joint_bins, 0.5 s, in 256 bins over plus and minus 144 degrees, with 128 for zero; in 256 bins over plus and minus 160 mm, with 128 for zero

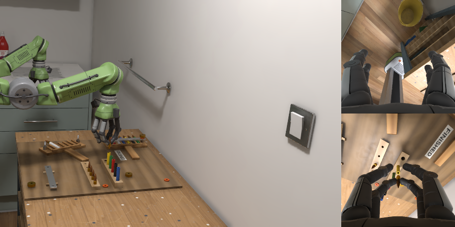R joints 0 21 52 37 125 141 95, 613 -195 124, 0 0 -100, 87 50 0, 20, tips 18 -18 146, 18 18 147, -18 10 145, -18 -10 145. L joints 36 -16 84 46 118 151 -145, 421 440 125, 0 0 -100, 68 -73 0, 126, tips 18 74 147, 18 -74 147, -18 -74 147, -18 74 147. Torso joints 723. Base. Camera 226 -1740 701, 37 89 -27, 93 -36 9

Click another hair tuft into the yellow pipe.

128 128 126 130 130 126 130 41 128 128 128 128 128 128 128 128 128 128 128 128 128 128 128 128 128 128 128 255 128 128 128 128 128 128 128 128 128 128 128 128 128 128 128 128
